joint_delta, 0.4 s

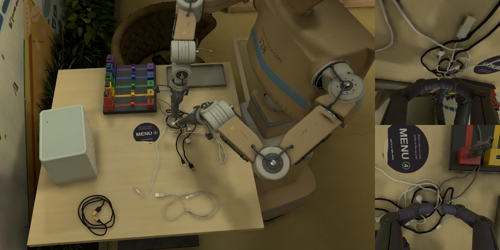R joints 94 -4 -97 69 -84 -5 -91, 447 -59 39, 14 -4 -99, -27 -96 0, 11, tips 0 -14 130, 0 13 130. L joints 70 23 -70 101 -65 -15 -13, 404 2 56, 13 -60 -79, 98 21 0, 0, tips 0 9 130, 0 -4 130. Torso joints 398. Base. Camera 685 730 1124, -20 -53 -82, -94 34 1

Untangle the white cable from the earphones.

R498492455495539516504499t500500500i500499500 L501499501500499500504500t500498499i500502498 B500500500
